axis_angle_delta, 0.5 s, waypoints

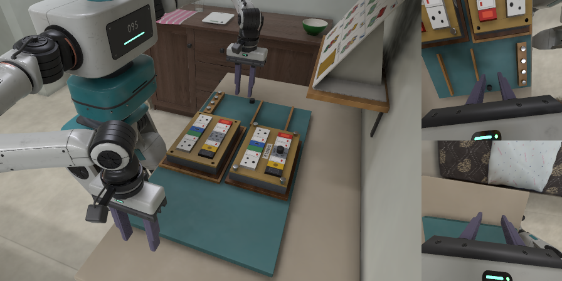R 409 -427 101, 0 0 -100, -100 -3 0, 56. L 419 228 100, 0 0 -100, -100 -3 0, 35. Base. Camera 683 -689 658, -30 71 -64, 92 39 0

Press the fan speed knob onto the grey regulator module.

right position: 0.0 0.0 0.0; rotation: -0.96 0.27 0.00 0.1
left position: 1.7 7.1 -2.0; rotation: 0.91 -0.42 0.06 0.5
base: 0.0 0.0 0.0
